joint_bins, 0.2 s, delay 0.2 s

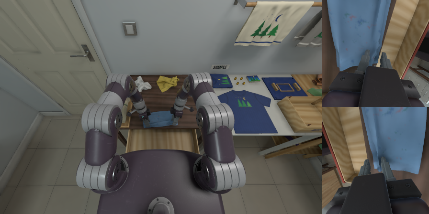R joints -7 62 21 75 19 44 -102, 416 -93 808, -36 18 -92, 93 8 -35, 32. L joints -6 54 33 73 25 39 -99, 403 93 808, -31 -24 -92, -94 -9 34, 32. Torso joints 769. Base. Head 0 57. Camera 14 0 1631, 54 0 -84, 0 -100 0

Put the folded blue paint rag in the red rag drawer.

128 118 129 136 128 128 128 87 128 118 129 136 128 129 128 87 128 128 128 128 128 128
